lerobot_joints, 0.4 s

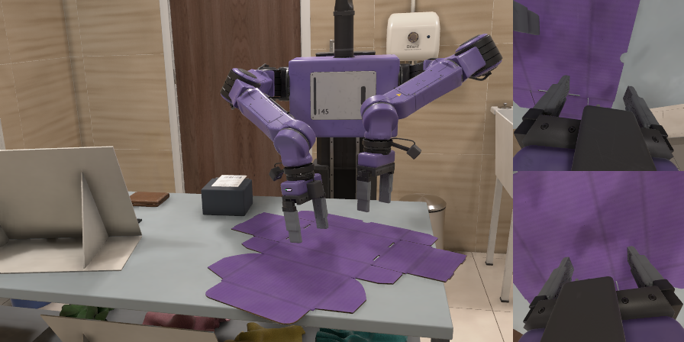R joints 97 9 61 53 -42 -75 -2, 646 -56 40, 9 15 -98, 87 -50 0, 94. L joints 112 25 57 92 -50 -76 -41, 537 91 75, 6 -3 -100, -86 50 -7, 94. Torso joints 727. Base. Camera 1769 61 493, -94 -20 -26, -19 98 -4
{"right_j1.pos": 97.2, "right_j2.pos": 9.4, "right_j3.pos": 61.1, "right_j4.pos": 53.5, "right_j5.pos": -42.0, "right_j6.pos": -74.8, "right_j7.pos": -1.9, "right_grip.pos": 100, "left_j1.pos": 112.1, "left_j2.pos": 24.9, "left_j3.pos": 57.2, "left_j4.pos": 91.7, "left_j5.pos": -49.9, "left_j6.pos": -75.9, "left_j7.pos": -41.2, "left_grip.pos": 100, "t1.pos": 726.6, "forward.pos": 0.0, "left.pos": 0.0, "turn_left.pos": 0.0}

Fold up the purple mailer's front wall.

{"right_j1.pos": 95.7, "right_j2.pos": 8.8, "right_j3.pos": 61.4, "right_j4.pos": 52.3, "right_j5.pos": -42.4, "right_j6.pos": -74.5, "right_j7.pos": -4.9, "right_grip.pos": 100, "left_j1.pos": 111.6, "left_j2.pos": 24.3, "left_j3.pos": 56.2, "left_j4.pos": 92.5, "left_j5.pos": -51.0, "left_j6.pos": -73.8, "left_j7.pos": -38.4, "left_grip.pos": 100, "t1.pos": 726.5, "forward.pos": 0.0, "left.pos": 0.0, "turn_left.pos": 0.0}
